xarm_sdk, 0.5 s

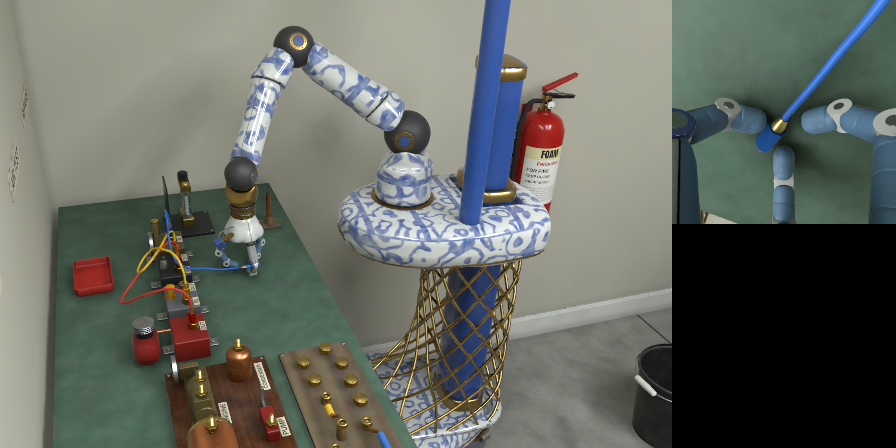R 470 67 822, 0 0 -100, 28 -96 0, 31, tips 0 -24 132, 21 12 133, -20 12 132. Base. Camera 600 1526 1750, -21 -85 -48, -97 22 2
arm.set_servo_cartesian([469.5, 66.8, 822.0, -179.9, 0.2, 16.0])
arm.set_gripper_position(187)
arm.move_thumb(0.0, -23.9, 132.5)
arm.move_index(20.5, 12.0, 132.5)
arm.move_middle(-20.1, 11.5, 132.2)
base.move(0.0, 0.0, 0.0)

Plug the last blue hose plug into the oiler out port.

arm.set_servo_cartesian([468.5, 68.7, 821.8, -179.9, 0.2, 16.0])
arm.set_gripper_position(146)
arm.move_thumb(0.0, -20.4, 132.2)
arm.move_index(18.0, 10.5, 132.0)
arm.move_middle(-18.1, 10.5, 131.7)
